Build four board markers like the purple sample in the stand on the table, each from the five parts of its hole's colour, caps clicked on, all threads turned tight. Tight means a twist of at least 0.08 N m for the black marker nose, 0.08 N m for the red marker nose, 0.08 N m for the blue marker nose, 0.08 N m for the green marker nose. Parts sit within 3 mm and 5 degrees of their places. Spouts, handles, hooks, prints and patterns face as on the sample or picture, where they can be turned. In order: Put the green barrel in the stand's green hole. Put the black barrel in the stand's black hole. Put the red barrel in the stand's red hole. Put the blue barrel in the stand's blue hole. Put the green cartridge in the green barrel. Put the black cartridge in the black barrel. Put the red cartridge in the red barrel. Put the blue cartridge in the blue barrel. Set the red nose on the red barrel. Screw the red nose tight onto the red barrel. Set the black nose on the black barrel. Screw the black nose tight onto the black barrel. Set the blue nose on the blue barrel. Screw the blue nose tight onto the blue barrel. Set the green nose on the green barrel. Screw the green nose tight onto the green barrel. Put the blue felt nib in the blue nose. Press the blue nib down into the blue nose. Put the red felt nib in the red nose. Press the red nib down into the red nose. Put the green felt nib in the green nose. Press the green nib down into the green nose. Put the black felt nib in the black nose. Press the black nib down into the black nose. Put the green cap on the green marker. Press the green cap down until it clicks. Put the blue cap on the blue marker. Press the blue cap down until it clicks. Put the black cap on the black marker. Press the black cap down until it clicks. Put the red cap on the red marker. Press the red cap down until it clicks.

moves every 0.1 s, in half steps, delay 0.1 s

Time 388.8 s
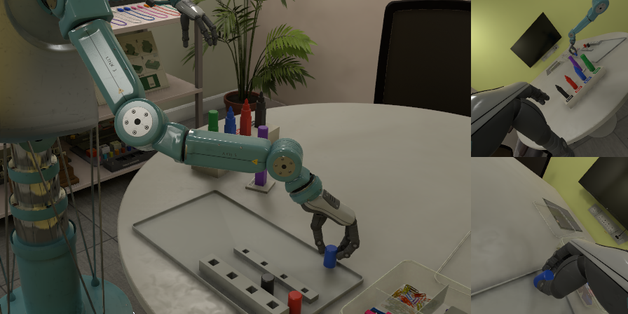C527 R550671497500600500598500478018t515528624i521560626m504562625e454615510 L470628701519597482428526564096t515512623i521394624m504394625e379590704

R477402549500488500500t501510498i500492498
R467404573500486500500t501511497m500497499
R460416593502484501500t501512497i499491497
R455428604502482501500i499492497
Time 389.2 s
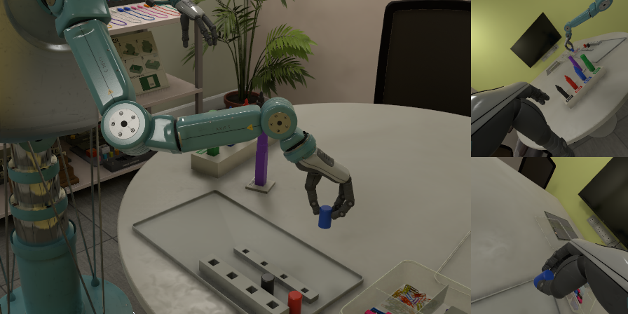C527 R544651509501600499599499487018t515528624i522560626m504562625e448616507 L470628701519597482428526564096t515512623i521394624m504394625e379590704

R453442612502482501500
R450452617502480501500
R448460620502478501500
R447468622502478501500
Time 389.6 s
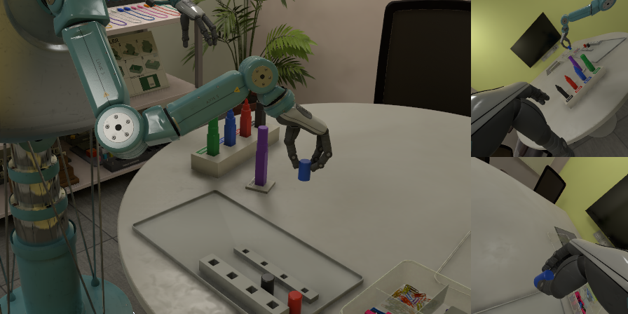C527 R534639532501600499600499501018t515528624i521559626m504562625e447618509 L470628701519597482428526564096t515512623i521394624m504394625e379590704

R448474623502478501500
R447478625502478501500
R447480625502478501500
R445484624503478499500
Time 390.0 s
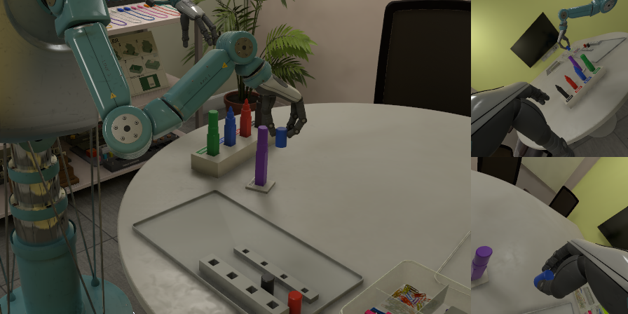C527 R523633558502600500599499516018t515528624i521559626m504562625e450621515 L470628701519597482428526564096t515512623i521394624m504394625e379590704

R445490624501478498500
R447494625500480500500
R447496625502482501500
R445500624502482501500
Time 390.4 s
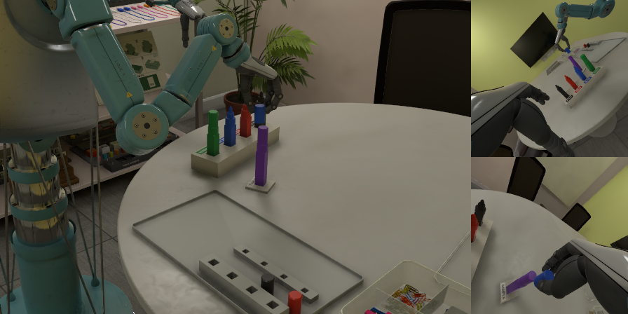C527 R512631585502600500595498531018t515528624i521559626m504562625e456623528 L470628701519597483428526564096t515512623i521394624m504394625e379590704

R448506620502482501500
R451512615502484501500
R456516599500488500500
R465520580501492498500
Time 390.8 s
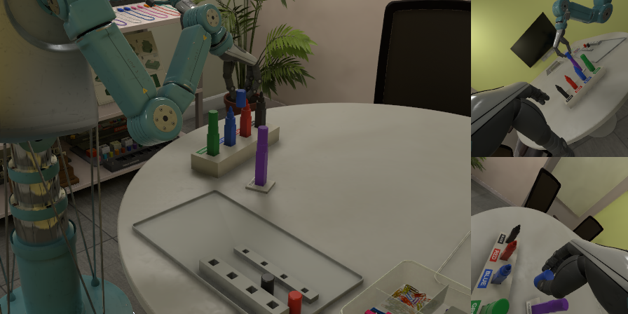C527 R501633610502600500591498542018t515528624i521559626m504562625e457626545 L470628701519597483428526564096t515512623i521394624m504394625e379590704

R479524550503494499500
R489526526502496501500
R494518510
R498506503
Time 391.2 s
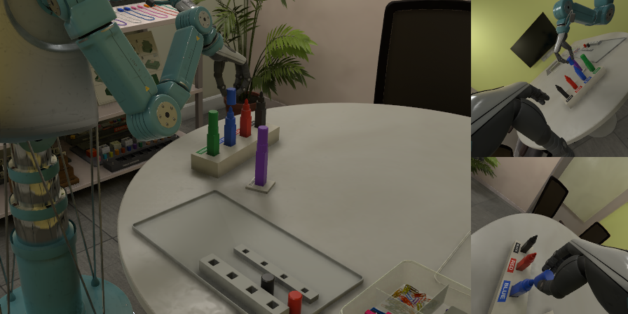C527 R496638620502600500589498545018t515528624i521559626m504562625e455628549 L470628701519597482428526564096t515512623i521394624m504394625e379590704

hold
hold
hold
R502500501502500501500
R502500504505500503500
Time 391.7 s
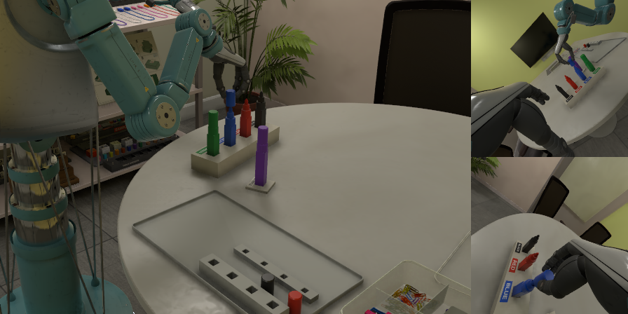C527 R496638620502600501589498545018t515528624i521559626m504562625e455628549 L470628701519597482428526564096t515512623i521394624m504394625e379590704

R501500505
R501502503
R500504500
R500506500
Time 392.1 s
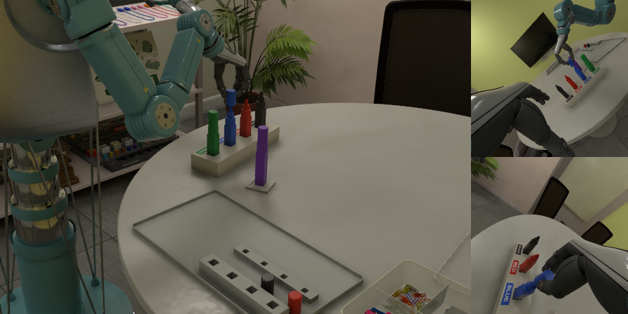C527 R497638621501600503589498545018t515528624i521559626m504562625e455628549 L470628701519597482428526564096t515512623i521394624m504394625e379590704

R500508500
R500510500
R498510499
R500510500
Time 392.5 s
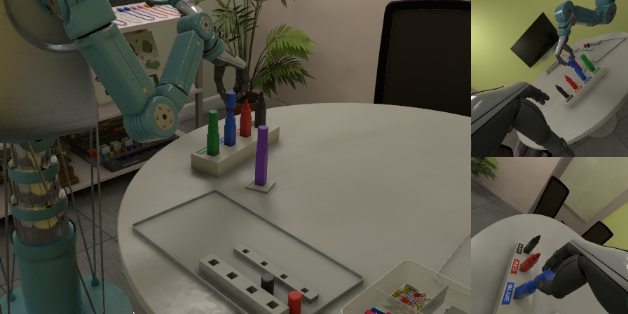C527 R496640621501600503589498545018t515528624i521559626m504562625e454628548 L470628701519597482428526564096t515512623i521394624m504394625e379590704

R500510500
R500510500
R500510500
R500510500
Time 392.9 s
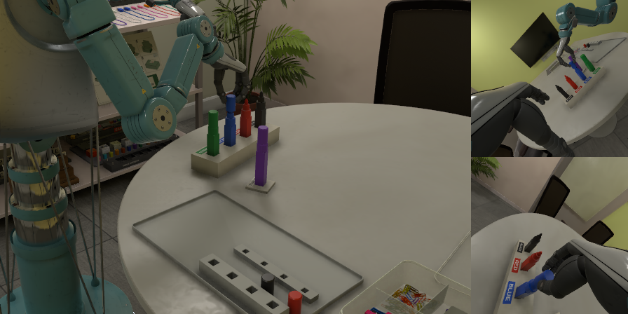C527 R497642621501600503589498545018t515528624i521559626m504562625e453629547 L470628701519597482428526564096t515512623i521394624m504394625e379590704

R500510500
R500510500
R500510500
R500510500
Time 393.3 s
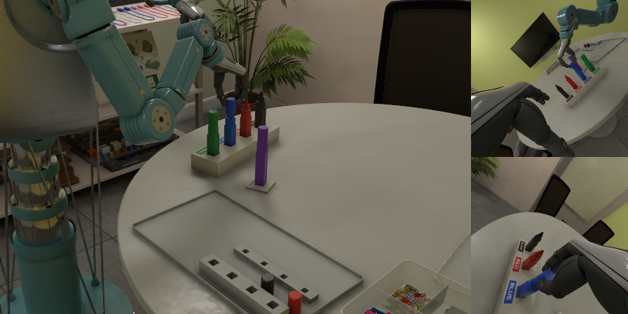C527 R497644621501600503589498545018t515528624i521559626m504562625e452629546 L470628701519597482428526564096t515512623i521394624m504394625e379590704

R500510500
R500510500
R500510500
R500510500
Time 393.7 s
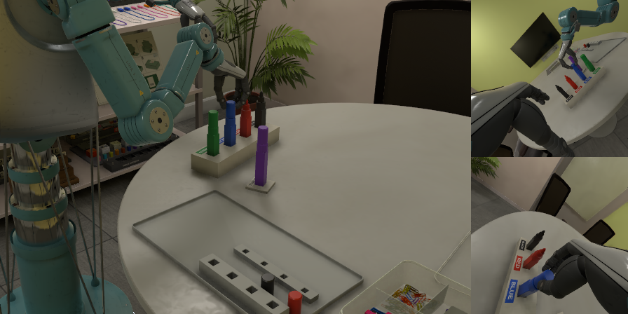C527 R497646621501600503589498545018t515528624i521559626m504562625e451629546 L470628701519597482428526564096t515512623i521394624m504394625e379590704

hold
R500500500
hold
hold
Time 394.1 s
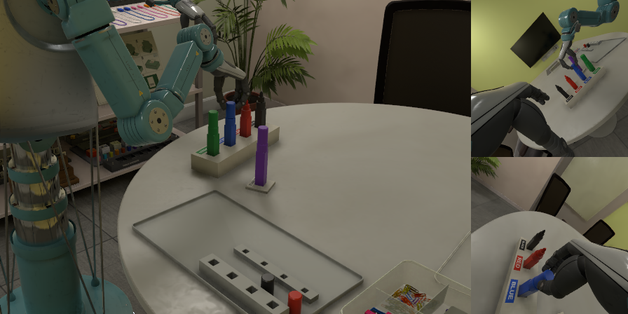C527 R497647621501600503589498545018t515528624i521559626m504562625e451629546 L470628701519597482428526564096t515512623i521394624m504394625e379590704

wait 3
R500502500t502511497i499493498
Rt501505499i500497499m500499500
Rt500499500i501500500m500501500
R500496500t500499500i500501500m500501500
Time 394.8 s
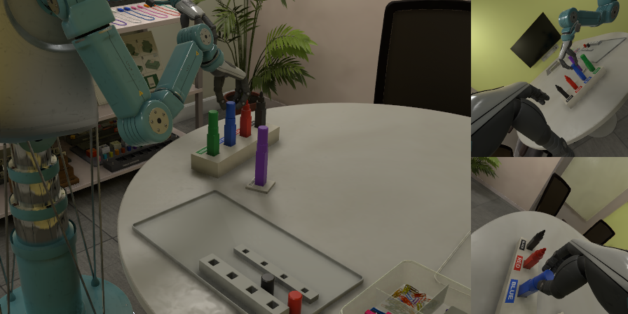C527 R497647621501600503589498545019t515527624i522560626m504563625e451629546 L470628701519597482428526564096t515512623i521394624m504394625e379590704

R500474500496500502500t500498500i500502500m500502500
R505454503495500501500t500498500i499502500m500502500
R525462508t500496500i500504500m500504500
R543484510t500494500i500510500m500507500
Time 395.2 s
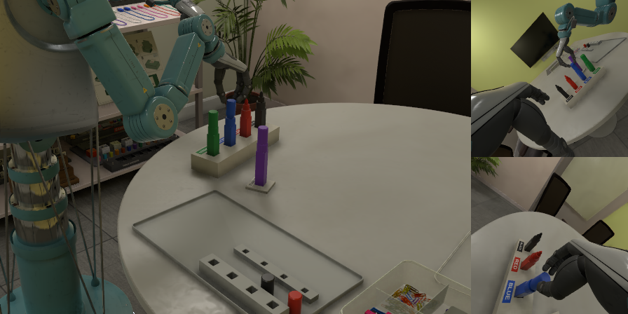C527 R500640622500600501589500545027t514524624i521564626m504567625e455627550 L470628701519597482428526564096t515512623i521394624m504394625e379590704

R535502507499500502500t500497500
R515510502
R502514501t501500500
R498516499
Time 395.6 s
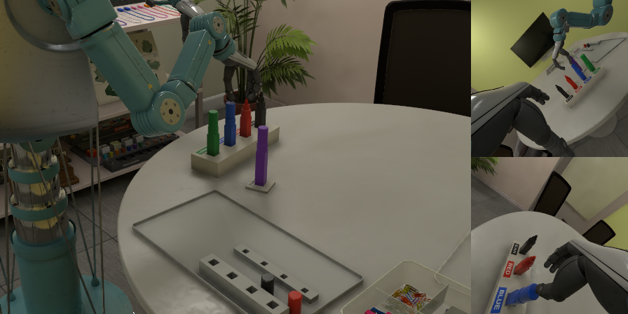C527 R503642622499600500589500545035t515522624i522572626m504572625e457626551 L470628701519597482428526564096t515512623i521394624m504394625e379590704

R498514499
R500518500
R500524500
R498526499
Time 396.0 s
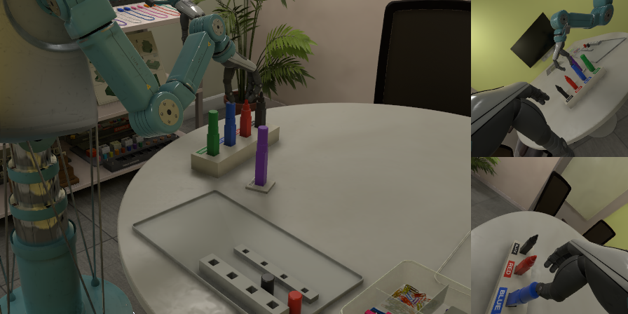C527 R503642623499600501589500545035t515522624i522572626m504572625e457626551 L470628701519597482428526564096t515512623i521394624m504394625e379590704

R498526499
hold
R499526497
Rt501499501
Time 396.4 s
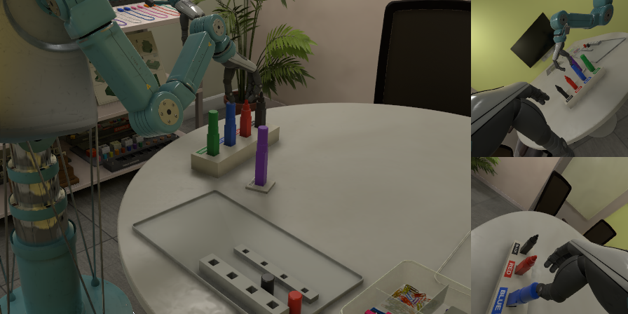C527 R503642623499600501589501545035t515522624i522572626m504572625e457626551 L470628701519597482428526564096t515512623i521394624m504394625e379590704

hold
hold
R500500493499502497500
R500476481t501498502
R505462449500506496500
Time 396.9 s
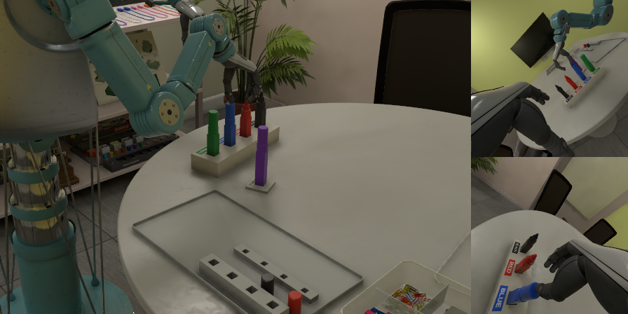C527 R503640621499600500589501545036t515521625i522572626m504572625e457626550 L470628701519597482428526564096t515512623i521394624m504394625e379590704

R507464415501512498500t500501500
R509476389500516500500
R513486375500520500500
R514492370500522500500
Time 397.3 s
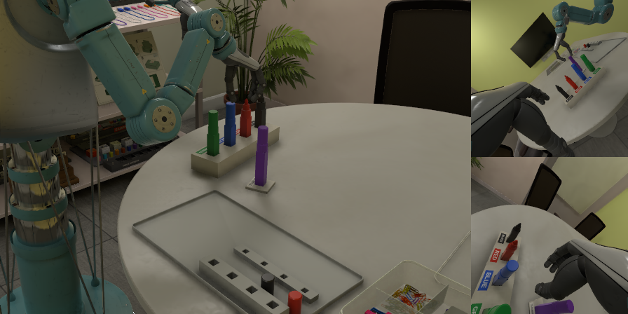C527 R506634595499600501595500532035t516522625i522572626m504572625e455626535 L470628701519597482428526564096t515512623i521394624m504394625e379590704

R512494369498524499500
R513498367498526499500
R513504367499528502500
R513506367499530502500
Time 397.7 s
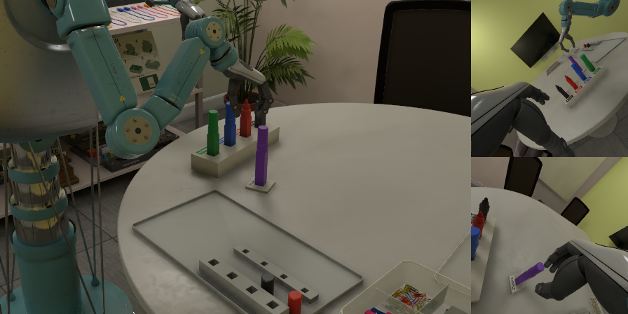C527 R508634570500600501599500516035t515522625i522572626m504572625e445624517 L470628701519597482428526564096t515512623i521394624m504394625e379590704

R512508369498530499500
R512512369498530499500
R514514370497530501500
R515518368497530501500
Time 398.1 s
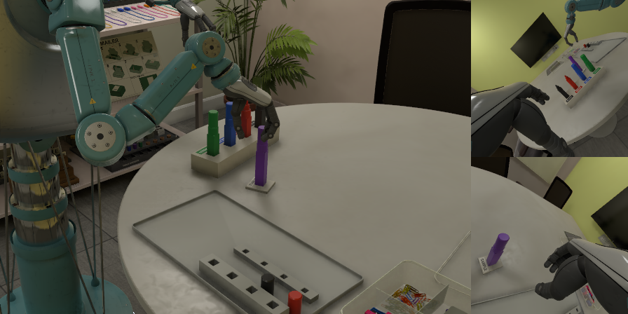C527 R510636542500600501600501494035t515522625i522572626m504572625e433622508 L470628701519596482428526564096t515512623i521394624m504394625e379590704

R513522367498530499500
R512524369498530499500
R513528372500530500500
R513534372499528502500
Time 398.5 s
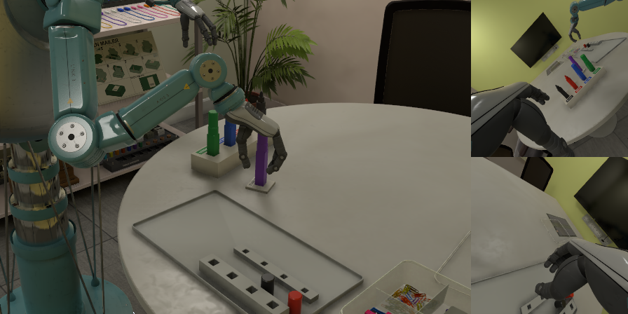C527 R513641514500600501596501473035t515522625i522572626m504572625e425621504 L470628701519597482428526564096t515512623i521394624m504394625e379590704

R512542374497528501500
R513550379498526499500e492492490
R512560385498524499500
R509568400498520499500
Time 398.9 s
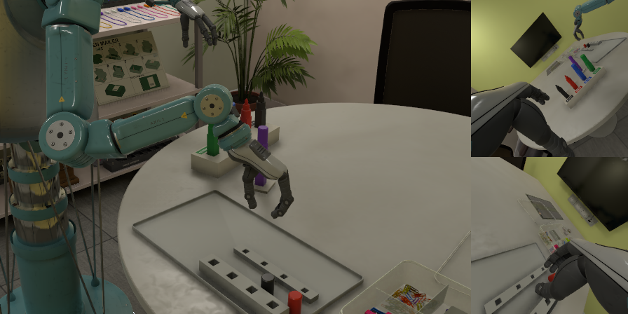C527 R515651488499600501589501455035t515522625i522572626m504572625e423619502 L470628701519597482428526564096t515512623i521394624m504394625e379590704

R509574421498516499500
R507568450498512499500
R504556474498508499500
R504544490
